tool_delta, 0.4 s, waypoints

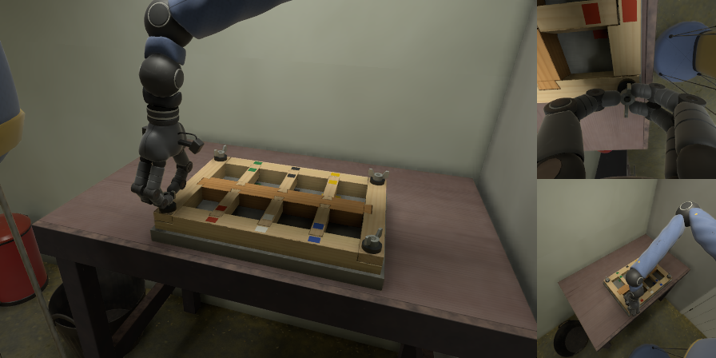R -210 401 699, -7 100 4, -41 1 -91, 11, tips 0 -19 159, 15 14 159, -15 15 160. Base. Camera 499, 1 45 89, 100 -3 0

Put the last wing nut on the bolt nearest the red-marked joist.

R501500510501501500489t500506497i500494497m500493497 B500500500
